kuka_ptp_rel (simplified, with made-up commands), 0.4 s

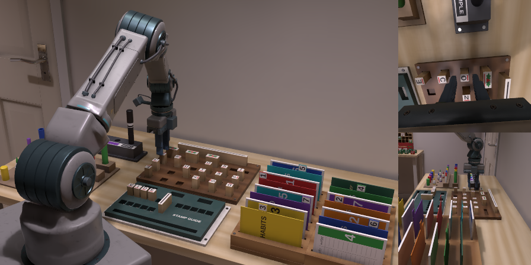R joints -24 57 17 76 -19 50 -68, 578 342 865, 0 0 -100, 92 39 0, 31. Torso joints 559. Base. Camera -271 -719 1532, 63 66 -41, 73 -69 1

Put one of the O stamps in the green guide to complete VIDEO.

PTP_REL {A1 -0.13, A2 0.90, A3 -0.18, A4 -0.15, A5 -0.20, A6 -0.75, A7 0.13}
